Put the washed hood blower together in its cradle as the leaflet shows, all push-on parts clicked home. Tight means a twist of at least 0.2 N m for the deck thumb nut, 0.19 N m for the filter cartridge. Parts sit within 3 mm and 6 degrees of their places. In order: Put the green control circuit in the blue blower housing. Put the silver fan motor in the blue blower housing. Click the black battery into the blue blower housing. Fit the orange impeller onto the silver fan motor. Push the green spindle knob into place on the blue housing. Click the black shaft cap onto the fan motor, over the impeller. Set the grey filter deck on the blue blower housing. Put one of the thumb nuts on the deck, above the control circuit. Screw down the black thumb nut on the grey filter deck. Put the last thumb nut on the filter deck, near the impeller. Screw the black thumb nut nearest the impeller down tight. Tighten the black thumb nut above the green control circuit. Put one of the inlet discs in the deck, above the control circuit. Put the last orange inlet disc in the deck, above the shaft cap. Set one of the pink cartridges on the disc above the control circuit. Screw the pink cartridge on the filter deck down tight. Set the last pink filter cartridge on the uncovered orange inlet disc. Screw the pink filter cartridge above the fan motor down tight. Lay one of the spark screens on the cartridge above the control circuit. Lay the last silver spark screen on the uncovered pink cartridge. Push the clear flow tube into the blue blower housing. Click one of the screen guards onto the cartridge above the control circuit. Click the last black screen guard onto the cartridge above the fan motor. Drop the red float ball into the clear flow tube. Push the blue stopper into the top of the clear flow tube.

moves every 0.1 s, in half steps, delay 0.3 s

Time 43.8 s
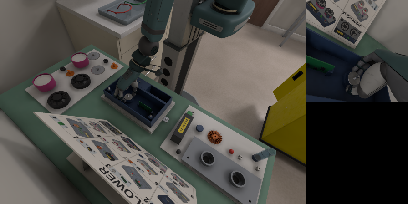C555 R482627347502600499417501445038t515521625i524574625m506575625e527491384

hold
R500484500t501494500i500505500m500505500
R502464500t501483500i500517500m500517500
R508442498500496502500t501483500i500517500m500517500
R514428493502492502500i500513500
R531436479506482504500
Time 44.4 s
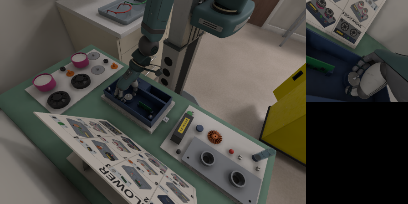C555 R482625347502600499417501445045t515517625i524576625m506577625e529488385

R547456470510472508500
R553478464510466510500
R553492462510466510500
R555500464510466508500
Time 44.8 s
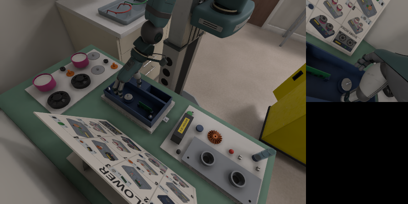C555 R486613345500600501421501439075t515502625i524592626m506592625e535480387

R555500462510466510500
R557500462508466510500
R557500464508468510500
R557500464508468510500
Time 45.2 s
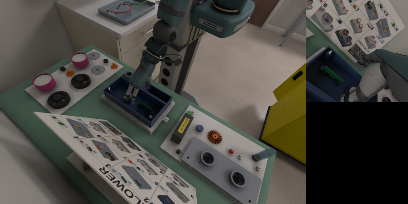C555 R498610337490599508441501419076t515501625i524592626m506592625e544476383

R557502464508466510500
R557502464508466512500
R557502464506466512500
R557500466506466512500
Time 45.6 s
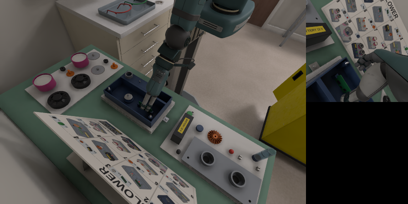C555 R508610331481598510460502408076t515501625i524592626m506592625e548476380

R557500466506466512500
R555500466506468512500
R555502466506468512500
R557502466506466512500
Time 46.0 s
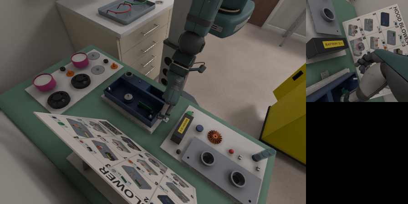C555 R520610323468594508488504401076t515501625i524592626m506592625e555476375

R555500468504468512500
R549500472504472512500
R543500476504476510500
R535500479502482508500
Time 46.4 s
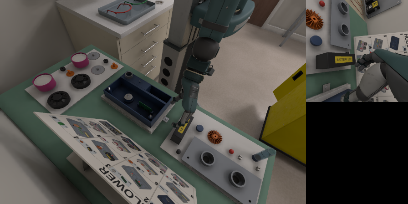C555 R532610315457590503512509401076t515501625i524592626m506592625e561476371

R525500487502488504500
R514500493500494502500
hold
R502500500
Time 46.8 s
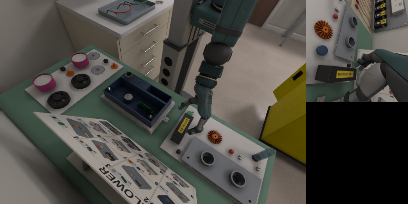C555 R539610311451587497527512404076t515501625i524592626m506592625e565477369

hold
R500502500
R498512498
R498524498
R498534498
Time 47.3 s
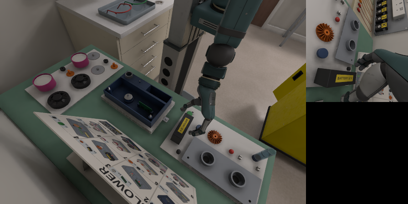C555 R540610310451587496529512405076t515501625i524592626m506592625e566477368

R500536500
R500532500
R500526500
R500520500
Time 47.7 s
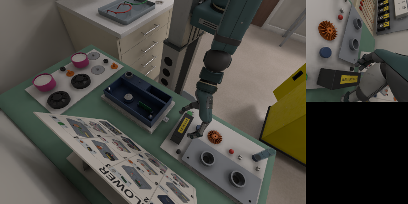C555 R540616309451587496529512405076t515501625i524592626m506592625e564480366

R500514500
hold
R502502500
hold
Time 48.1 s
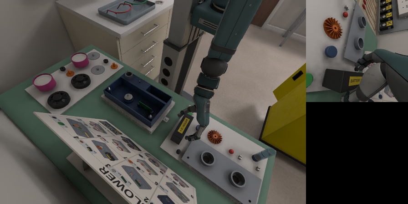C555 R540621309451587496529512405076t515501625i524592626m506592625e563486362

hold
R498498498502508494500
R496498498503516486500
R496498498503520484500
R498498498503518484500
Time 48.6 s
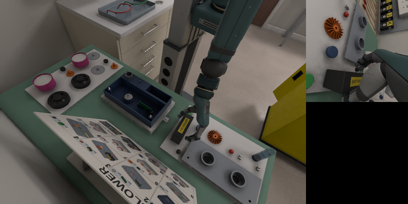C555 R540621309451587496529512405076t515501625i524592626m506592625e563486362

R498496496502516488500
R498496498500516488500
R498498498500518488500
R496498498498520488500
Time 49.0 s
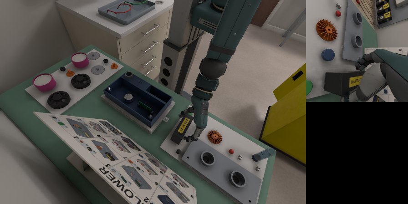C555 R540621309460592503518511402076t515501625i524592626m506592625e562485362

R494498500496520488500
R494498500496522488500
R496498498497522486500t500500499
R496498498496522488500
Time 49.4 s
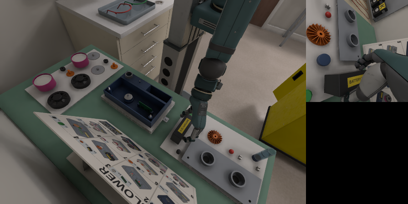C555 R540621309471595508504510401076t515501625i524592626m506592625e562485363

R496500500496520488500
R496500502496520488500
R494498502494522488500
R494498502494522488500t501501501
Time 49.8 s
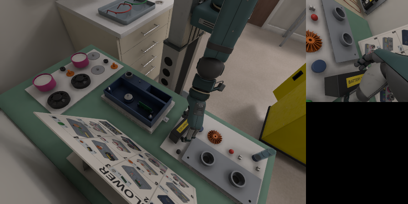C555 R539621308481598509491508401076t515501624i524592626m506592625e561485363

R494500502494520488500
R496500500494520490500
R496500502492522490500
R494498502492522490500
